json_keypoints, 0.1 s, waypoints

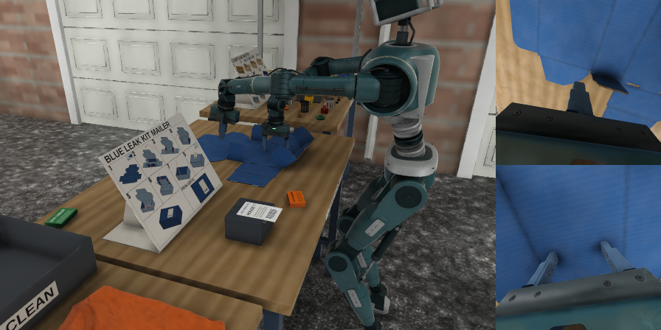R 471 -17 15, 0 1 -100, 100 -1 0, 82. L 656 119 104, 18 -1 -98, -98 2 -18, 0. Base. Camera -22 1470 666, 35 -84 -42, -92 -38 -1
{"right": {"points": [470.3, -18.2, 134.8, 419.4, -16.8, 14.7, 521.7, -17.6, 14.9]}, "left": {"points": [634.1, 120.3, 221.7, 645.8, 119.4, 101.9, 665.5, 119.0, 105.5]}, "base": [0.0, 0.0, 0.000]}

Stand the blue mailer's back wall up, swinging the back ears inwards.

{"right": {"points": [469.4, -19.9, 118.8, 417.9, -18.8, -1.2, 521.0, -20.9, -1.1]}, "left": {"points": [640.8, 114.1, 160.6, 652.0, 113.4, 40.7, 671.7, 113.2, 44.2]}, "base": [0.0, -0.2, -0.001]}
